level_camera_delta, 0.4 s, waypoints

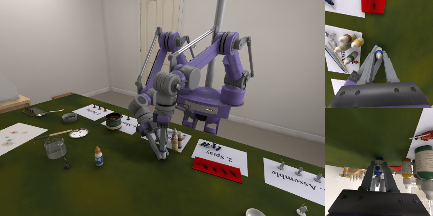R 22 412 477, 49 62 -62, 78 0 62, 24. L 21 363 477, 0 100 0, -19 0 -98, 25. Camera 434, 2 41 91, 100 -5 0

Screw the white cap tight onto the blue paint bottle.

R500500500500500500476 L500501500500399500500
